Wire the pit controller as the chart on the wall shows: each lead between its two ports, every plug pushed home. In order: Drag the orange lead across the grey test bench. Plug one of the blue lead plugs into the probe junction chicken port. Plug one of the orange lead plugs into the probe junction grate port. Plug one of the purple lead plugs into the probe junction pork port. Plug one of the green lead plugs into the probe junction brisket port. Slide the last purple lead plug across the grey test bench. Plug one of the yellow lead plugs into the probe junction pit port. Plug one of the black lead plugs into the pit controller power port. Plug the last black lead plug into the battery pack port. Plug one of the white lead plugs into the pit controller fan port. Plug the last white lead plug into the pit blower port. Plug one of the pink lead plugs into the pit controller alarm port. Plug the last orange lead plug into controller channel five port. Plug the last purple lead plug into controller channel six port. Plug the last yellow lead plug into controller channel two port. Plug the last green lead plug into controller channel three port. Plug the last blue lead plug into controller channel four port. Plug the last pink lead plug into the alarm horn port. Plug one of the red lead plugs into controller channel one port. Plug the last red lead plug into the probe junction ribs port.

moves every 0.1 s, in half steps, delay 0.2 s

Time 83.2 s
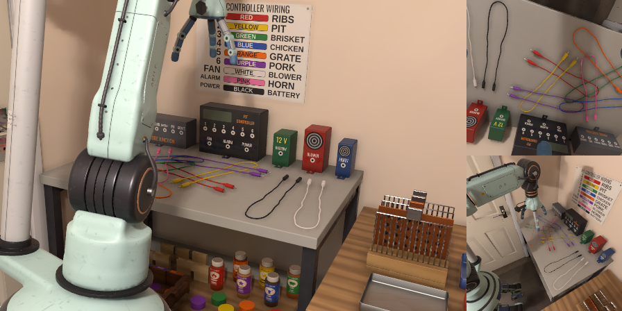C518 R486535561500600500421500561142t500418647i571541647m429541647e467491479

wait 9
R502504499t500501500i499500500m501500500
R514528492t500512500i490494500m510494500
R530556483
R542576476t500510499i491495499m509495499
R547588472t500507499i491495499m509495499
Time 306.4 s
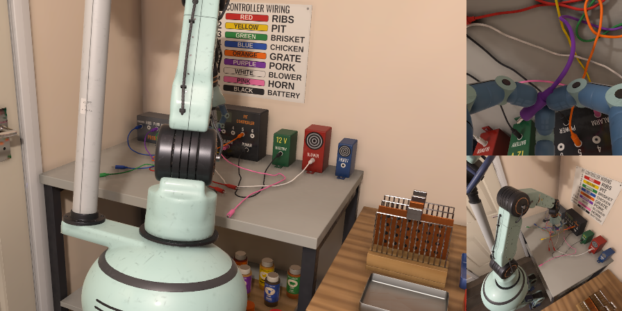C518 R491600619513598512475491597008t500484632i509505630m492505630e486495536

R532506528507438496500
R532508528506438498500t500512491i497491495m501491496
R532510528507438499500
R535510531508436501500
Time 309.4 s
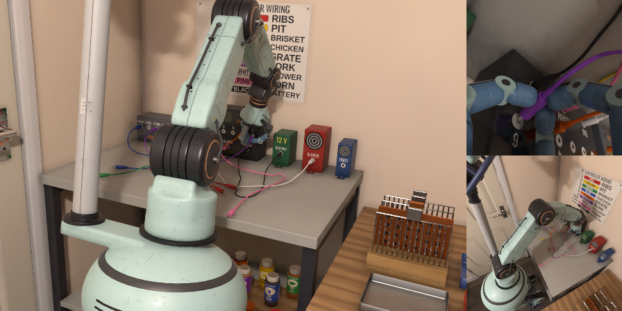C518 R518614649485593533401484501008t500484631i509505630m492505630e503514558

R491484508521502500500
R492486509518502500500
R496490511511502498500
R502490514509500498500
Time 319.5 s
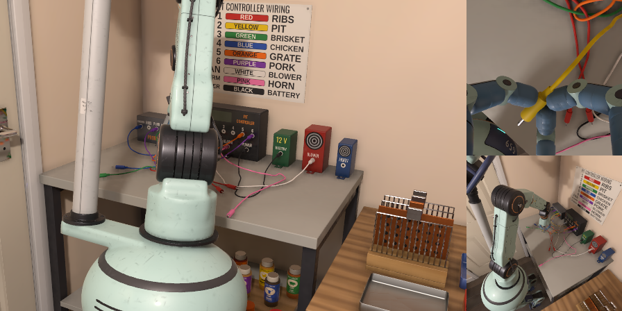C518 R468604604500600499599500512007t500485632i509506630m493506631e483494533

R508488533497440497500i495491494m504490494
R508492533497440497500
R508492533497440497500
R509494535497440497500
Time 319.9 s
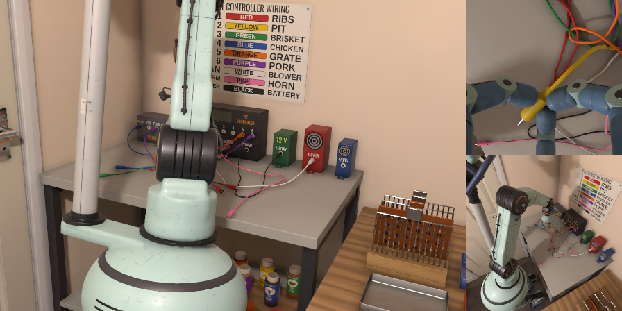C518 R470601611502600497584500555007t500485632i509506630m493506631e482496538

R509496535497438497500
R509498535499440496500
R509498535499440496500t500511492m503489494
R509500532499440496500
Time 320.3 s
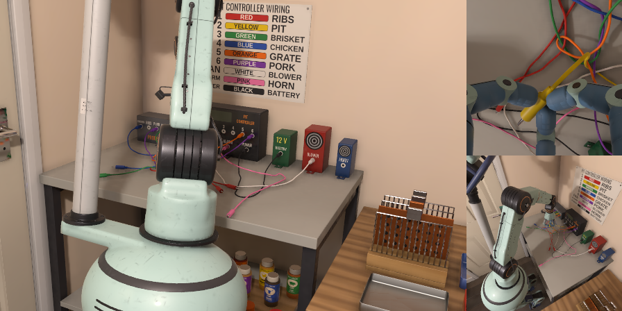C518 R472599618506600497550500587007t500485632i509506630m493506631e481499543

R510502533500440497500i496490495
R509502535502440496500
R509502535502440496500
R508504533502440496500
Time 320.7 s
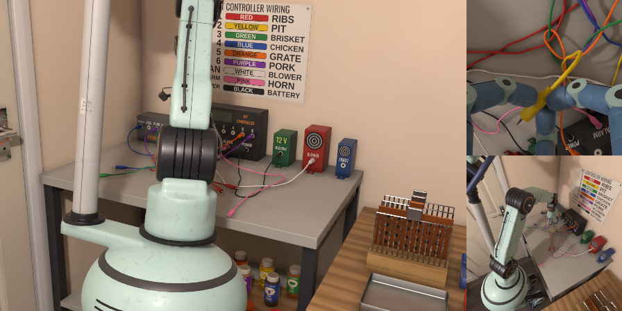C518 R475599626509600499506500600007t500485632i509506630m492506631e481502548

R510504533502440496500
R510506533503438495500
R510508533503438495500t500512492i497491495m502490495
R510508533503440497500
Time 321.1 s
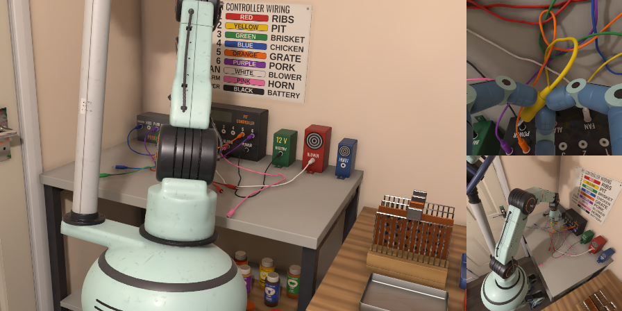C518 R477600633512599505462500592007t500484632i509505631m492506631e481505551

R509508532503442497500
R509510532506440498500
R510510533506438498500
R513512536506440498500
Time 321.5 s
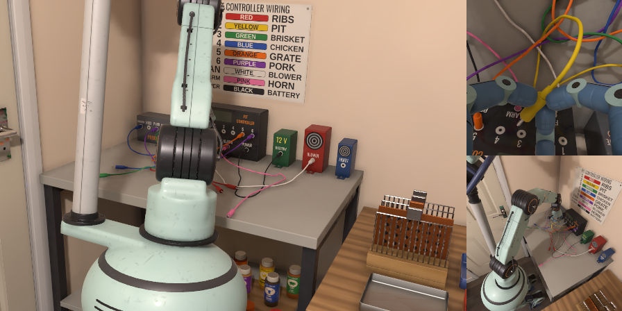C518 R479602641511599512424500565007t500485632i509505631m492506631e481507554

R514518544506440498500
R518532554506444498500
R521542561506452500500
R518546551504472502500
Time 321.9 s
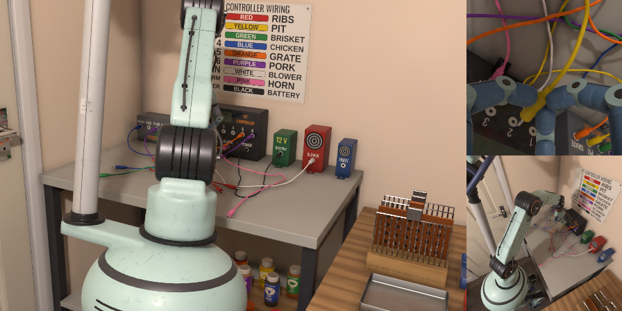C518 R481604649505598519403500525007t500485632i509505631m492506631e483510557

R512544535503490500500
R504526517
hold
R502500499
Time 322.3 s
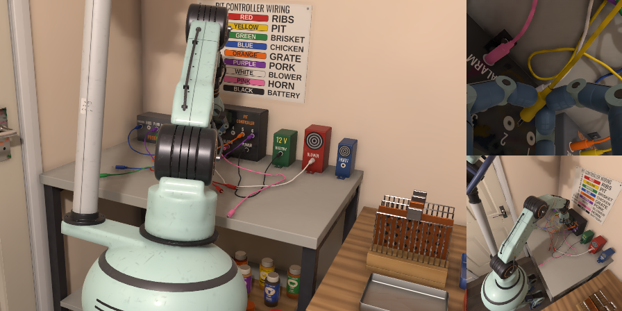C518 R485614660500598522400500501007t500484632i509505631m492506631e486520566

hold
hold
R502500506502500499500
R505502512504500499500
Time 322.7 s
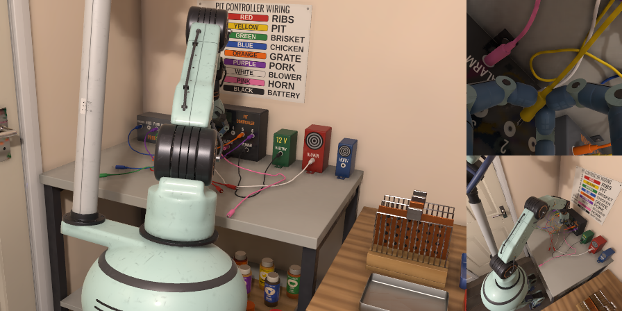C518 R485615661500597523400500502007t500484632i509505630m492506631e486520567

R506502513
R505502512
R504500507
R502498506
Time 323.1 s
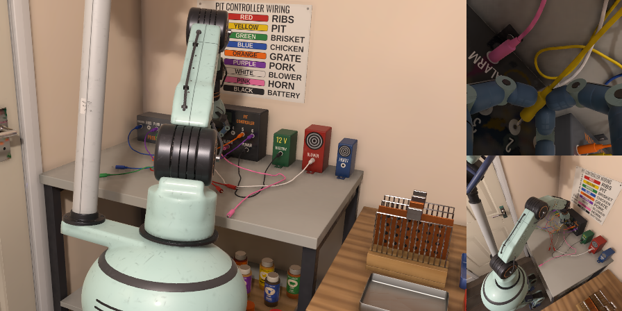C518 R486615663501597524400500502007t500484632i509505630m492506631e486521568

hold
Rt500513491
hold
hold
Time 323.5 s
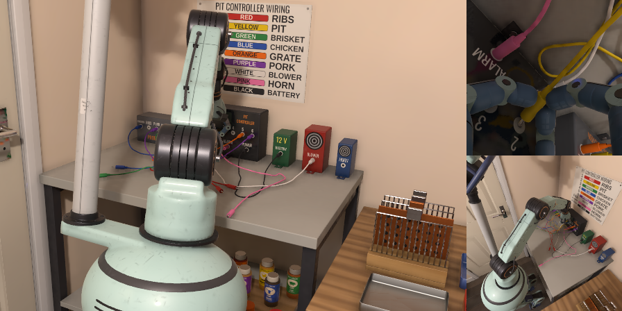C518 R486615664501597524400500502008t500485632i509505631m492506631e486522568

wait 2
R500500503
R501498504503500500500
R498496504508500501500
R494492505514500501500
R490488506517500498500
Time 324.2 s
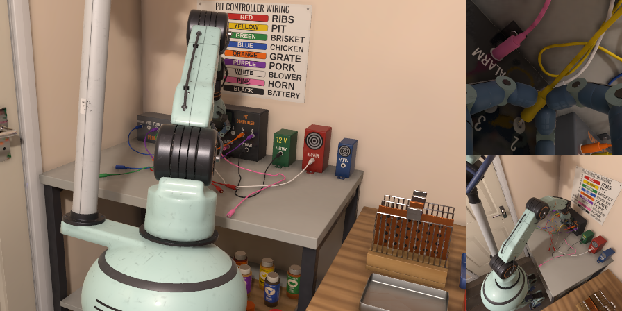C518 R486615664501597525400500502008t500485632i509505631m493506631e486522568

R488484508518500500500
R487482509518500500500
R489482512517498498500t500513493i489493492m511493490
R492484515513498499500
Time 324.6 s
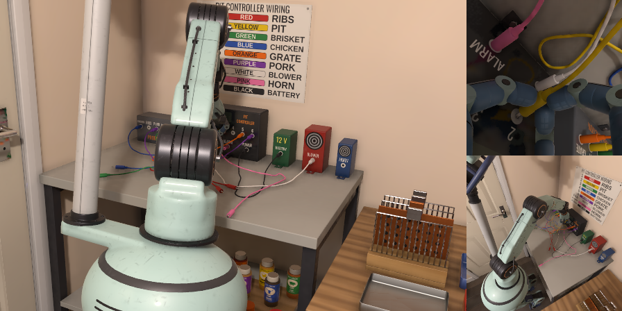C518 R485614664501593536400500502008t500484632i509506630m492505632e486517565

R496488517
R502492517504498499500
R504494520504498499500
R505494524
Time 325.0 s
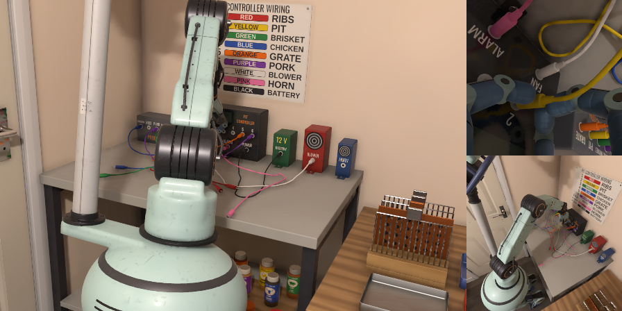C518 R484612666501591542400500502007t500483634i504508629m492505631e485515563

R507494526
R508494527
R510494526
hold
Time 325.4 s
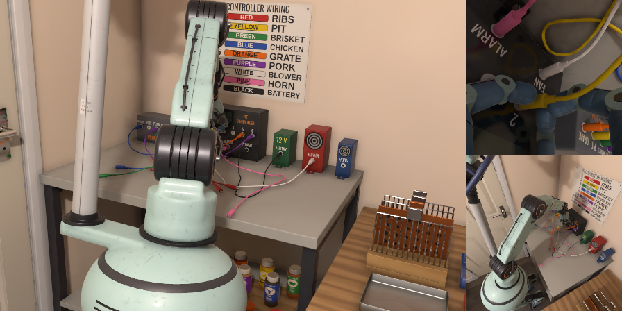C518 R484612667501590543400500502008t500483634i505509629m493506631e486516564

hold
R501494513t500514491i491491493m509492491
R499494508t500510493i495494496m505495494
R498494504t500502497i504499501m495500499
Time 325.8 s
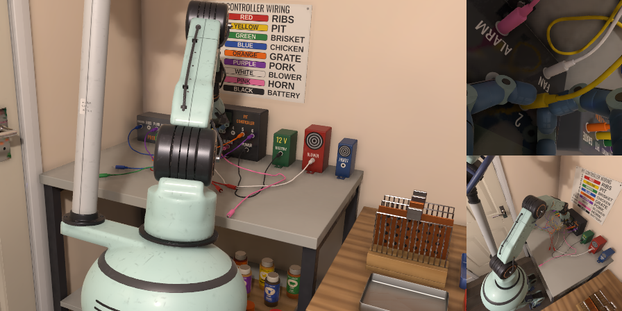C518 R485612668501590543400500502008t500484634i506509629m494506631e486517564

R496496498t500496499i511503503m489504501
R496496495t500495500i512504504m488505502
R495498494t500496499i513503503m488505503
Rt500498499i508500502m491504502
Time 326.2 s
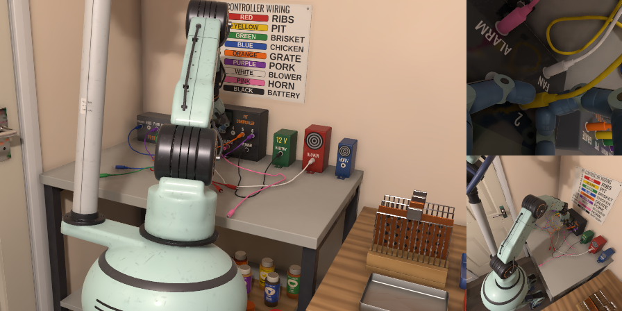C518 R485612668501590544400500502013t500481634i508510630m490507630e486516563

Rt500500499i502499500m493502501
hold
hold
R492470488i499499500m497500501
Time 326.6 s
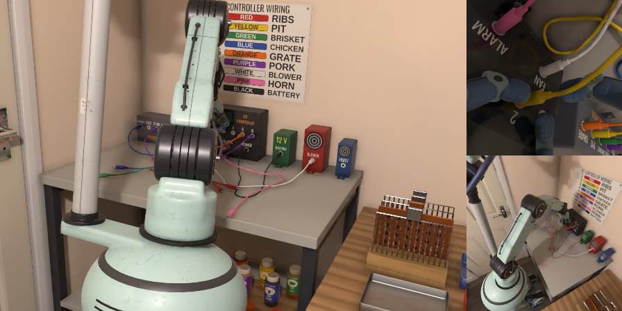C518 R484612667501590544400500501029t500478633i520511633m480512632e486515563

R481442475m498499501
R459436456500498500500m502499500
R442444442497492500500m504499500
R429458434494478500500
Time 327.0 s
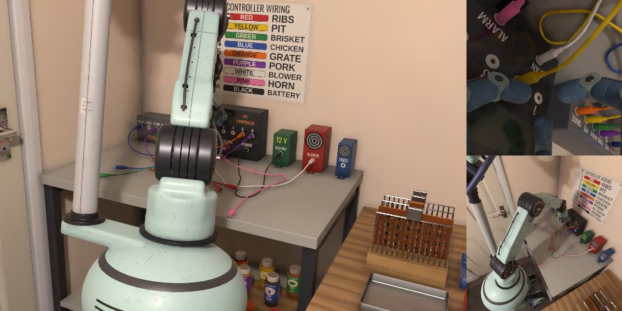C518 R481604663500590544400500501030t500479633i519511633m477512633e485511559

R427474434492462499500
R429488437487450498500
R432498443483442496500
R436506447482438494500
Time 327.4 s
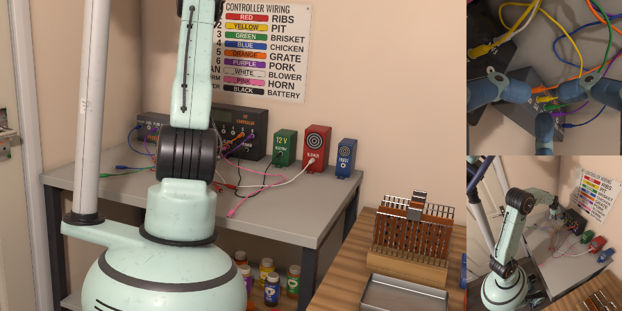C518 R466596649493591540402501481027t500479633i519510633m481511633e482502547

R435510450483438493500
R437514452485438492500
R435518450486438491500
R437520452488438489500
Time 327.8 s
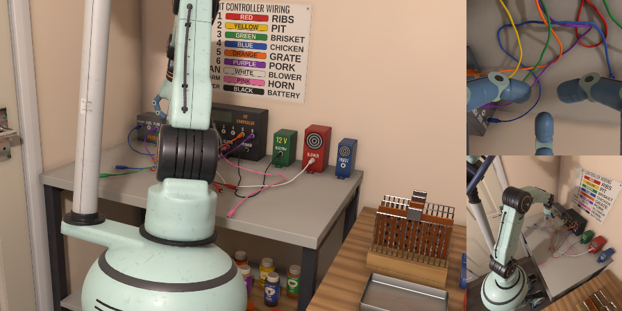C518 R451597636483596524420501440027t500479633i519510633m481511633e479500545

R438522453489440488500
R438526453491440487500
R440530452494440487500
R440532452495440485500
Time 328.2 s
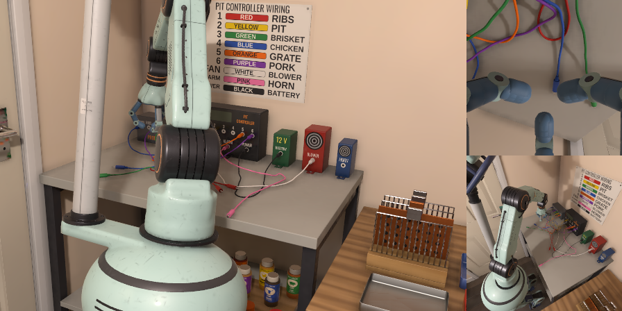C518 R438602625485599508456501410027t500479633i519510633m481511633e474502547

R438534453495440485500
R438540453498442489500
R438548453501442489500
R438558450501450492500
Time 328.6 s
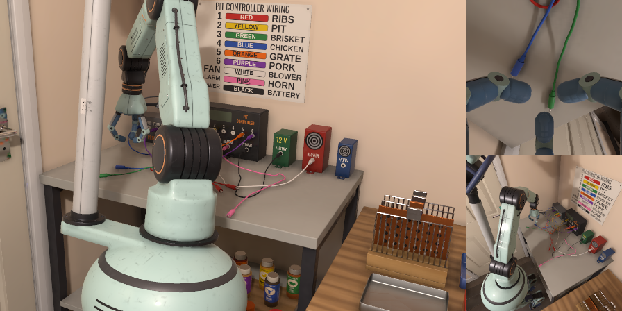C518 R424609615495600500501500400027t500479633i519510633m481511633e466504549

R441568453500462497500
R458568467500478500500
R476560481500492500500
R489536491
